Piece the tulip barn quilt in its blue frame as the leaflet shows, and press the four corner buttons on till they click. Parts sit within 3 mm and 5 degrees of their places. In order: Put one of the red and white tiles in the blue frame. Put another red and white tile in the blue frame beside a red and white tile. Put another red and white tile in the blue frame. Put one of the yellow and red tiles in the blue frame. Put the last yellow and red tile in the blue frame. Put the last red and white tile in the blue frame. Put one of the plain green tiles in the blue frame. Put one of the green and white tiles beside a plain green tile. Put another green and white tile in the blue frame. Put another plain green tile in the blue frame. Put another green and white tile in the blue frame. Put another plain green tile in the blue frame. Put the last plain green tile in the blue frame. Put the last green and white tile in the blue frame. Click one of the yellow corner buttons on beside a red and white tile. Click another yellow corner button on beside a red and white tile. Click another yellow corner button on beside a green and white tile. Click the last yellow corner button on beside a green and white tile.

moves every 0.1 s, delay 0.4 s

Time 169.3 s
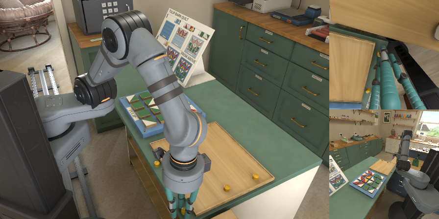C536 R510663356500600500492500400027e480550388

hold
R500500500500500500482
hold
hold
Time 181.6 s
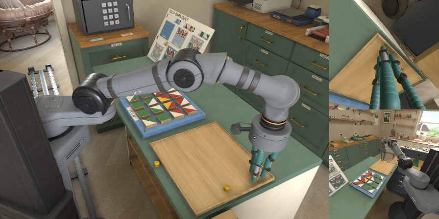C536 R571659385500600500543500410025e514577398

hold
R501500500500500500484
hold
hold
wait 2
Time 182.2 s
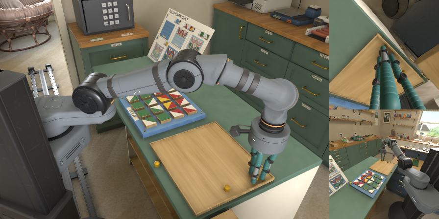C536 R571661385500600500543500410025e514577399

hold
R500498500
R500486500
R499474501
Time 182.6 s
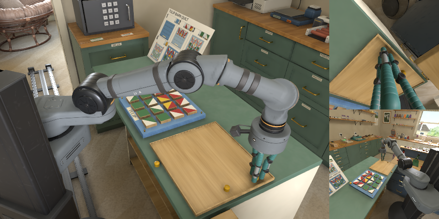C536 R571661385500600500543500410017e514578399

R497474506
R494480513
R489486528500499501500
R484489539
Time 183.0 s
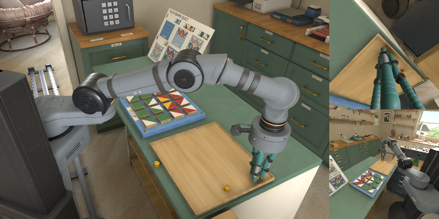C536 R571658385500600500543500410017e514576399

R481492546499499500500
R480496549
R479499551500499501500
R480500551
